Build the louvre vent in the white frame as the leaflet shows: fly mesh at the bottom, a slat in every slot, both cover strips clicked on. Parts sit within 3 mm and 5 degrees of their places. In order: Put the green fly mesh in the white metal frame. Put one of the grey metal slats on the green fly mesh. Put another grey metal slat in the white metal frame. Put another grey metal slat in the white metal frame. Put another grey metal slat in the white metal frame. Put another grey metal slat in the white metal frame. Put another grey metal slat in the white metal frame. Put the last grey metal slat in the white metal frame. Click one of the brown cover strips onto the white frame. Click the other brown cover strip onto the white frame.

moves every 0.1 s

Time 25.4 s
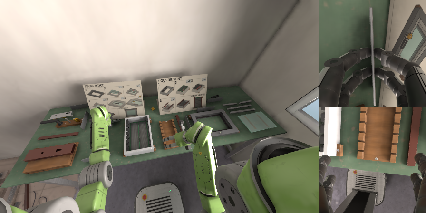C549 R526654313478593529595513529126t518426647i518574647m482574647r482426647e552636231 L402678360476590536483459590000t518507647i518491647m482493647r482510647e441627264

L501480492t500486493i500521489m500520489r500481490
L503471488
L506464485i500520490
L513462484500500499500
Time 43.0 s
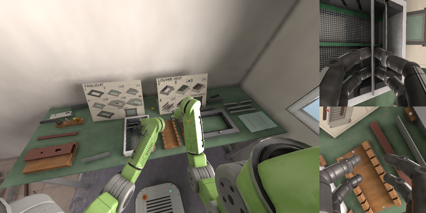C550 R533653352494593537594518470035t518474647i518526647m482526647r482474647e546637265 L469671348456578545488446583001t518508647i518491647m482492646r482509646e462636252

R541499498500511500500 L501495496t500501499i500498499m500498499r500501499
R548499498500513499500 L501491495t500502500i500497500m500497500r500502500
R552499498500514499500 L502484494t500506500i500496500m500495500r500505500
R554500499500514499500 L503478495499501499500t500504500i500497500m500497501r500504500
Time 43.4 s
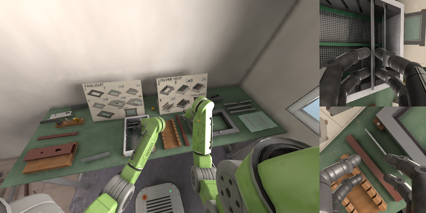C549 R553653352501593537586518453035t518474647i518526647m482526647r482474647e549637264 L469668347456578545488446583007t518511647i518487647m482489646r482512646e461635252

R554500499500514499500 L506476495498503498500t500506500i500495500m500494501r500506500
R554499498500515499500 L509477496497506496500i500497500r500503500
R553499498500515499500 L514481499495509493500
R553499498501515499500 L518487501494511491500
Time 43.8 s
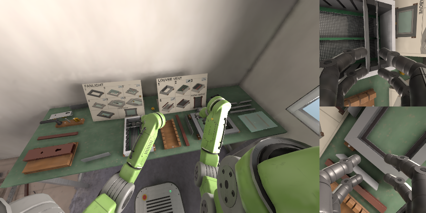C549 R577653352509593536575518436035t518474647i518526647m482526647r482474647e553637267 L474659346465583544492450586017t518517647i518484647m482483647r482517646e462632253

R553499499501514499500 L521492502494513490500
R551499499501514499500 L522496502494515489500
R544499499501512499500 L523497502495516488500
R535499498501510499500 L522497502496516488500
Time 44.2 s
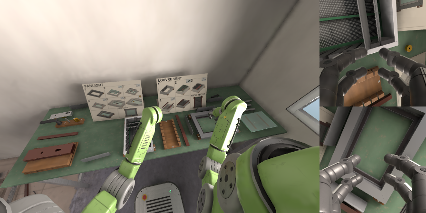C550 R598653352516592535561519423035t518474647i518526647m482526647r482474647e558636271 L484657347487590542503458591017t518517647i518483647m482483647r482517646e462630256

R525498498501507499500 L523497501497516489500
R515499498501504499500 L524497501498516490500
R506498499501502499500 L526498502499517493500
R501499499 L528498502500517496500
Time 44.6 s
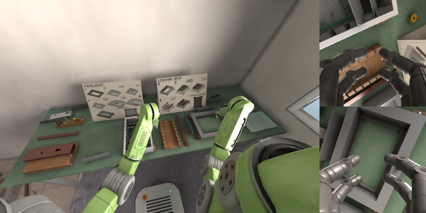C549 R606653351519592535555519419035t518474647i518526647m482526647r482474647e561636273 L495656348509592539520460589017t518517647i518483647m482483647r482517646e462630258

L532498502501518499500
L535499503502519501500
L536500503503519503500
L536499502504518503500
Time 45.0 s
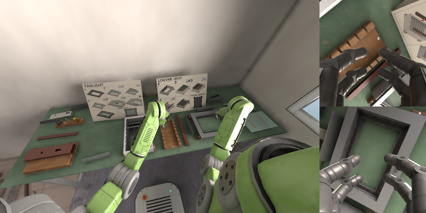C550 R606653351519592535555519419035t518474647i518526647m482526647r482474647e561636273 L510656350518591537543459580017t518517647i518483647m482483647r482517646e466628263

L536499502504518504500
L536499502504519504500
L536500503505519504500
L536502502505518505500
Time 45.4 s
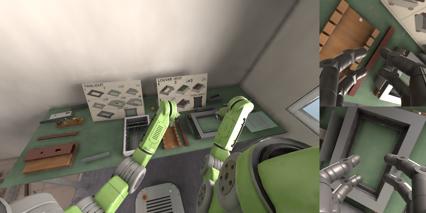C550 R606653351519592535555519419035t518474647i518526647m482526647r482474647e561636273 L524656351522591537563459565017t518517647i518483647m482483647r482517646e473625267

L536504502505518506500
L536505503506518506500
L535507503506517507500
L535508502506517507500
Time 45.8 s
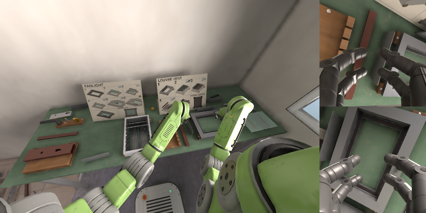C550 R606653351519592535555519419035t518474647i518526647m482526647r482474647e561636272 L541658353522590537583462541017t518517647i518483647m482483647r482517646e481622271

L533510503505515506500
L529512504505513505500
L522513505504510504500
L515513504503507503500
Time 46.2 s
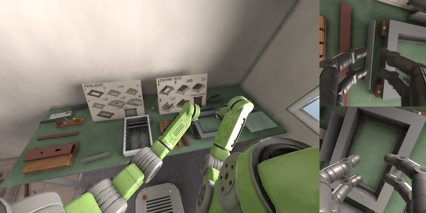C550 R606653351519592535555519419035t518474647i518526647m482526647r482474647e560636272 L553663355522590538592468523017t518517647i518483647m482483647r482517646e489618274

L508511504502504501500
L503508503
L500504501
hold
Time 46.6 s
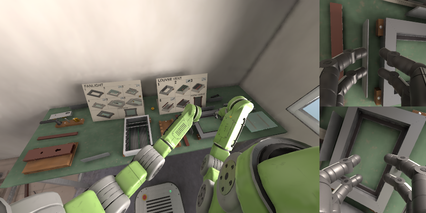C550 R605653351519592535555519419035t518474647i518526647m482526647r482474647e560636272 L556667357522589539593469517017t518517647i518483647m482483647r482517646e490617275

hold
hold
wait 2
R498498499 L498499499
hold
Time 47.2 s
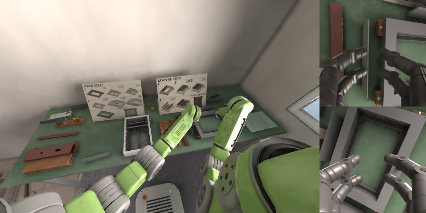C550 R605653351519592535555519419035t518474647i518526647m482526647r482474647e560636272 L556667357522589539593469518017t518517647i518483647m482483647r482517646e490618275

hold
hold
L499501499
L499504499
L499508499
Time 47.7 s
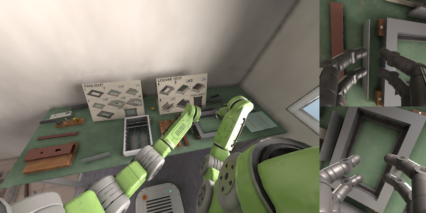C550 R605653351519592535555519419035t518474647i518526647m482526647r482474647e560636272 L556668357522589539593469518017t518517647i518483647m482483647r482517646e490618275

L499511499
L499513499
L499514498
L499513498
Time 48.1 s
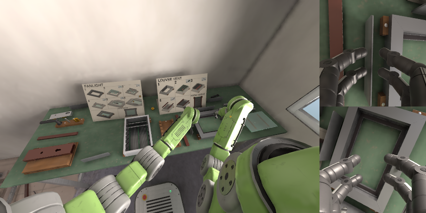C550 R605653351519592535555519419035t518474647i518526647m482526647r482474647e560636272 L556674357522589539593469518017t518517647i518483647m482483647r482517646e490619275

L499512498t500497500i500503500m500504500r500498501
L499509499t500494500i500505500m500506500r500496501
L499506499r500495500
Lt500494500i500505500m500506500r500494500
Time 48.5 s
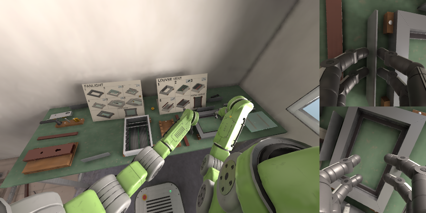C550 R605653351519592535555519419035t518474647i518526647m482526647r482474647e560636272 L556678357522589539593469518009t518512647i518487647m482487647r482514647e490620275

Lt500494500i500505500m500506500r500494500
Lt500494500i500505500m500506500r500494500
L499499499t500495500i500505500m500506500r500494500
Lt500496498i500506497m500506497r500494497
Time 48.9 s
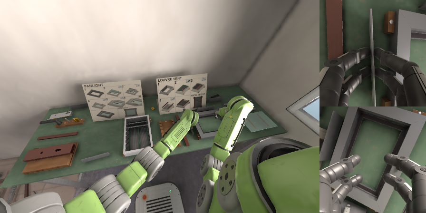C550 R605653351519592535555519419035t518474647i518526647m482526647r482474647e560636272 L556678357522589539593469518001t518507647i518490647m482491648r482509648e490620275

L499497499t500492495i500514493m500514492r500487493
L498494499t500487492i500521489m500520488r500481489
L496485499t500486493m500521489r500481490
L493477498m500520490
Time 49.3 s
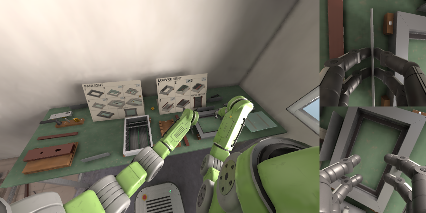C550 R605653351519592535555519419035t518474647i518526647m482526647r482474647e560636272 L555676357522589539593469518000t518506646i518491646m482493646r482508646e489620274

L490467497
L485462495499499500500
L480461495499496499500
L475465493498493497500
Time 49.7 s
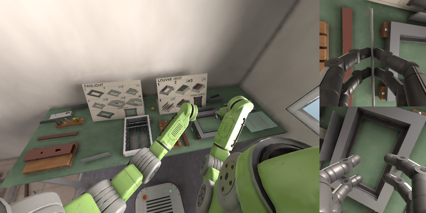C550 R605653351519592535555519419035t518474647i518526647m482526647r482474647e560636272 L550661356523589539593468520000t518506646i518491646m482493647r482508646e486619273

Re501501501 L471472491496489496500e485497494
L467479491495486495500
L465485490494484494500
L463489489494483493500
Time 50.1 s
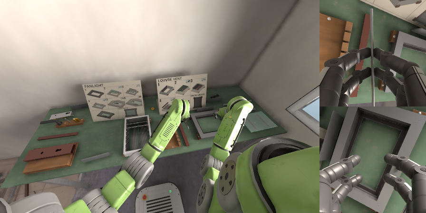C550 R605653351519592535555519419035t518474647i518526647m482526647r482474647e561636273 L537653352523590538584462538000t518506646i518491646m482493647r482508646e479621269

L463490489494482493500
L463492489494482494500
L463493489494482495500
L463494488495481495500
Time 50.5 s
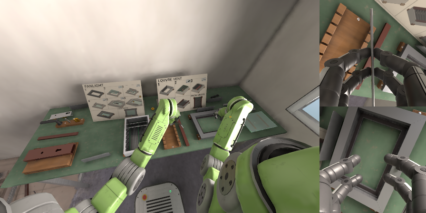C550 R605653351519592535555519419035t518474647i518526647m482526647r482474647e561636273 L524649348522590537570459558000t518506646i518491646m482493647r482508646e471624264

L462495488495481496500
L462496489495481496500
L462497489496481496500
L463497488496481496500
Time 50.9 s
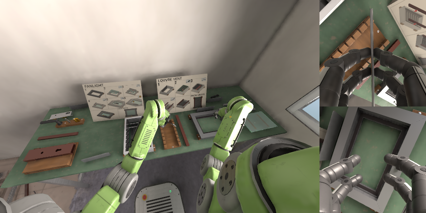C550 R606653351519592535555519419035t518474647i518526647m482526647r482474647e561636273 L508647344519591537548459577000t518506646i518491646m482493647r482508646e464626259

L463498488497481497500
L464499489497481498500
L465501490499481501500
L468503490501482503500
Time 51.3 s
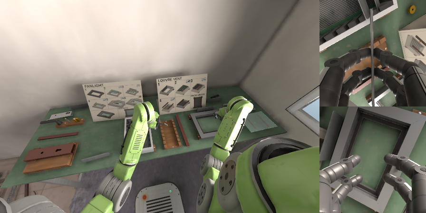C549 R606653352519592535555519419035t518474647i518526647m482526647r482474647e561636273 L491647339511592538521460589000t518506646i518491646m482493647r482508646e459628253

L470506490503482505500
L472508490504483507500
L474510491505483509500
L474511491506483510500
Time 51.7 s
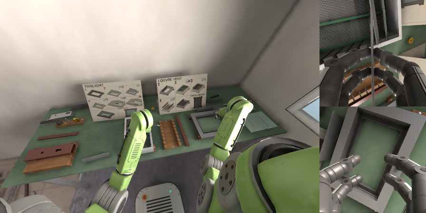C549 R606653352519592535555519419035t518474647i518526647m482526647r482474647e561636273 L480649336496590543505457590000t518506646i518491646m482493647r482508646e457631245

L474511491508484509500
L475512491508485508500
L477513493508487507500
L479515496507489506500
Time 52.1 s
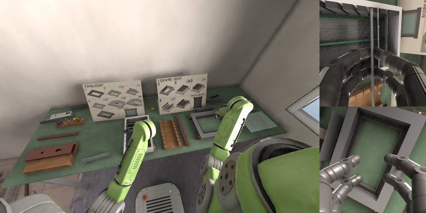C549 R606653352519592535555519419035t518474647i518526647m482526647r482474647e561636273 L469654333475583549490447584000t518506646i518491646m482493647r482508646e454635238

L484516498505492505500
L488515499504495503500
L493511500502497502500
L496508500i500520489r500482491
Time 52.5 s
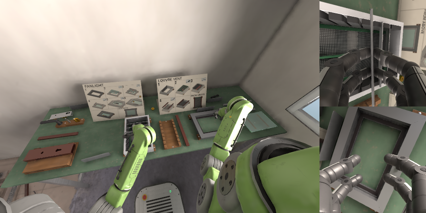C549 R606653352519592535555519419035t518474647i518526647m482526647r482474647e561636273 L463661332464578552485441579000t518506646i518491646m482493647r482508646e452638235

L499504500
hold
hold
hold
L499500500500501500500
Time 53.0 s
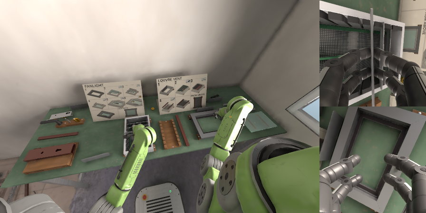C549 R606653352519592535555519419035t518474647i518526647m482526647r482474647e561636273 L463662333464578552485440579000t518506646i518492646m482493647r482508646e452638235

L500501501499502500500
L500502502498502501500
L500504503498503501500
L499506504
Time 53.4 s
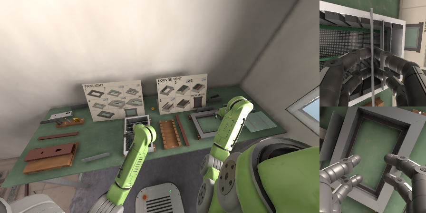C549 R606653352519592535555519419035t518474647i518526647m482526647r482474647e561636273 L463663334465578551488442581000t518506646i518492646m482493647r482508646e453638236

L498507504
L497506503500500500500
L497505502500499501500
L498504502500499502500
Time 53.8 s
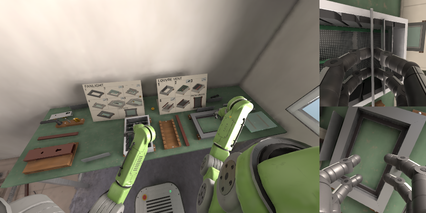C549 R606653352519592535555519419035t518474647i518526647m482526647r482474647e561636273 L462666336464578550489443581000t518506646i518492646m482493647r482508646e453639237

L500504503499498503500
L500506504499497504500
L501508505500497504500
L500507504
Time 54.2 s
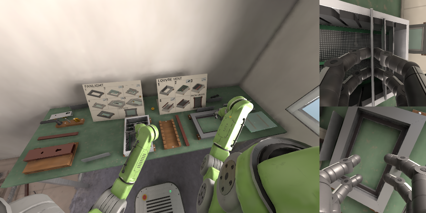C549 R606653352519592535555519419035t518474647i518526647m482526647r482474647e561636273 L462669338458577548489443581000t518506646i518492646m482493647r482508646e455639240

L500505503500499501500
L499503501
hold
hold
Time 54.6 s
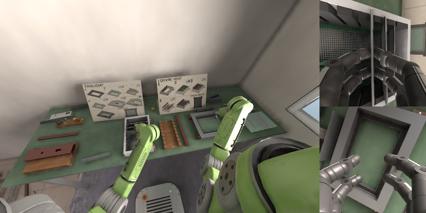C549 R606653352519592535555519419035t518474647i518526647m482526647r482474647e561636273 L462671339457577548489443581000t518506646i518492646m482493647r482508646e456639241

hold
Lt500493497i500511495m500510495r500491496
L500499499t500499500i500501500m500501500r500499500
Lt500501500i500499500m500499500r500501500
Lt500502500i500499500m500499500r500501500
Lt500502499i500499499m500498499r500502499
Lt500503499i500498499m500498499r500502499
